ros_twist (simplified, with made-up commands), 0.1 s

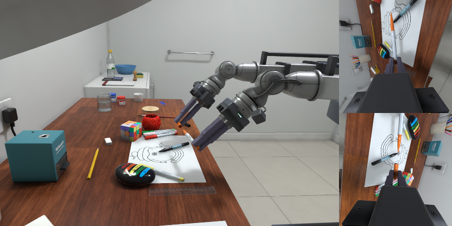R 770 -127 833, 67 23 -71, 70 12 70, 11. L 741 49 834, 71 2 -70, -69 -13 -71, 9. Camera 872 568 1089, -9 -95 -31, -100 8 4

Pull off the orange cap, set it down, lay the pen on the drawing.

right_twist: {linear: {x: -0.025, y: -0.125, z: -0.039}, angular: {x: -0.04, y: 0.20, z: 0.00}}
right_gripper: {position: 0.010}
left_twist: {linear: {x: 0.037, y: -0.023, z: -0.018}, angular: {x: 0.02, y: 0.13, z: -0.44}}
left_gripper: {position: 0.008}
